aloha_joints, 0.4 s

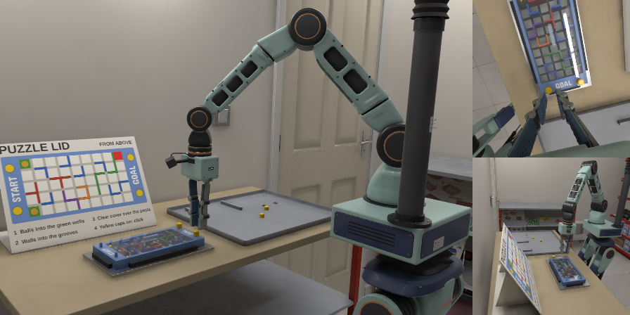R joints -30 36 11 101 -10 44 -44, 429 309 78, 1 -1 -100, 100 0 1, 24. Torso joints 423. Base. Camera -516 1041 459, 73 -67 -17, -67 -74 3
[-0.520, 0.636, 0.189, 1.759, -0.177, 0.761, -0.769, 0.17, 0.423, 0.000, 0.000, 0.000]

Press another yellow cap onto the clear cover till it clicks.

[-0.308, 0.576, 0.193, 1.859, -0.173, 0.718, -0.969, 0.22, 0.423, 0.000, 0.000, 0.000]
